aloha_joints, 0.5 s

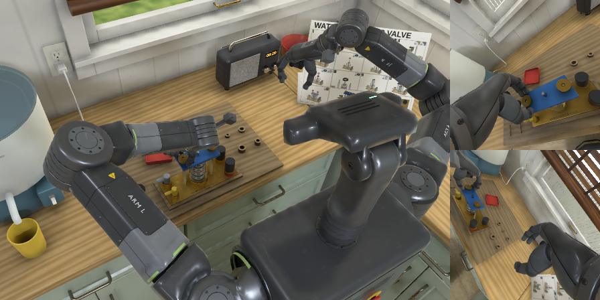R joints 90 67 -64 106 -88 79 -172, 458 -292 302, 0 -1 -100, 85 52 0, 52, tips 15 13 124, 24 80 125, 6 81 125, -10 40 66, -22 39 60. L joints 114 21 -119 112 -115 71 -73, 467 55 151, 0 1 -100, -99 -17 0, 33, tips 14 -23 124, 23 -71 125, 6 -71 125, -10 -41 63, -22 -39 58. Torso joints 358. Base. Camera -178 337 994, 55 -36 -75, -50 -87 5
[1.984, 0.362, -2.075, 1.947, -2.005, 1.234, -1.273, 0.35, 0.014, -0.023, 0.124, 0.023, -0.071, 0.125, 0.006, -0.071, 0.125, -0.010, -0.041, 0.063, -0.022, -0.039, 0.058, 1.574, 1.174, -1.111, 1.855, -1.542, 1.374, -2.999, 0.54, 0.015, 0.013, 0.124, 0.024, 0.080, 0.125, 0.006, 0.081, 0.125, -0.010, 0.040, 0.066, -0.022, 0.039, 0.060, 0.358, 0.000, 0.000, 0.000]

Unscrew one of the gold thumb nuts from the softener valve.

[2.034, 0.557, -2.182, 1.920, -1.810, 0.598, -2.320, 0.25, 0.015, -0.027, 0.124, 0.023, -0.066, 0.125, 0.006, -0.066, 0.125, -0.010, -0.040, 0.066, -0.021, -0.039, 0.059, 1.576, 1.174, -1.109, 1.851, -1.540, 1.377, -3.002, 0.54, 0.015, 0.014, 0.124, 0.024, 0.080, 0.126, 0.006, 0.080, 0.125, -0.010, 0.040, 0.066, -0.021, 0.039, 0.060, 0.357, 0.000, 0.000, 0.000]
